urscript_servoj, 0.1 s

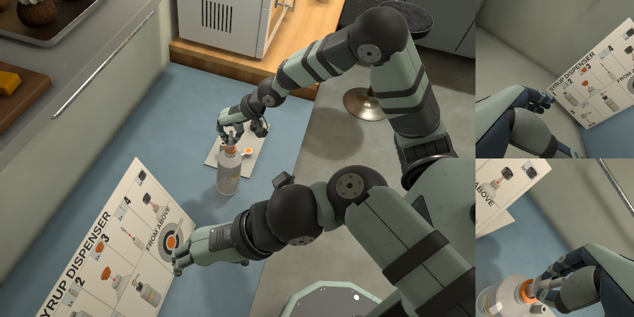R joints 148 3 -30 119 -19 4 -5, 483 -355 236, -4 2 -100, 97 -23 -4, 9, tips 12 24 104, 19 45 105, 5 46 104, -8 36 47. L joints 151 16 62 98 66 -20 -10, 502 72 438, 0 0 -100, -100 0 0, 81, tips 13 10 103, 18 -89 104, 3 -89 105, -11 -90 102. Torso joints 731. Base. Camera 494 299 989, -4 -61 -79, -100 -3 7
servoj([2.5817, 0.0476, -0.5208, 2.0824, -0.3344, 0.0780, -0.0801]) # right
rq_move(226) # right
set_thumb([0.012, 0.024, 0.104]) # right
set_index([0.019, 0.045, 0.105]) # right
set_middle([0.005, 0.046, 0.104]) # right
set_ring([-0.008, 0.036, 0.047]) # right
servoj([2.6353, 0.2808, 1.0745, 1.7115, 1.1464, -0.3454, -0.1672]) # left
rq_move(0) # left
set_thumb([0.013, 0.010, 0.103]) # left
set_index([0.018, -0.089, 0.104]) # left
set_middle([0.003, -0.089, 0.105]) # left
set_ring([-0.011, -0.090, 0.102]) # left
set_torso([0.731])
set_base([0.000, 0.000, 0.0000])

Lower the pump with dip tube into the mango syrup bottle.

servoj([2.5289, 0.0658, -0.5055, 2.0831, -0.3297, 0.1365, -0.0843]) # right
rq_move(255) # right
set_thumb([0.013, 0.034, 0.102]) # right
set_index([0.018, 0.039, 0.102]) # right
set_middle([0.005, 0.043, 0.102]) # right
set_ring([-0.008, 0.035, 0.048]) # right
set_base([0.000, 0.000, 0.0002])
